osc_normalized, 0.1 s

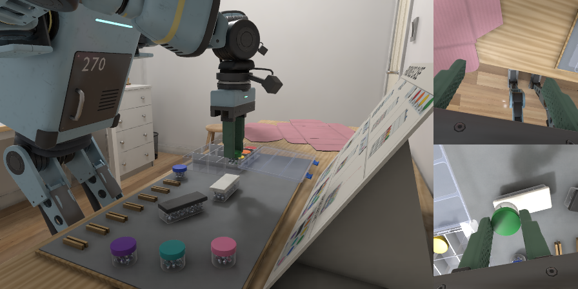R 560 -222 98, 0 0 -100, -18 -98 0, 32. L 472 205 170, 6 -1 -100, -15 -99 0, 90. Base. Camera 698 -790 265, -28 92 -26, 96 29 0

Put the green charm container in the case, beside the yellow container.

[-0.047, 0.125, -0.005, 0.000, 0.000, 0.000, 0.59, 0.000, 0.000, 0.000, 0.000, 0.000, 0.000, -0.64, 0.000, 0.000, 0.000]
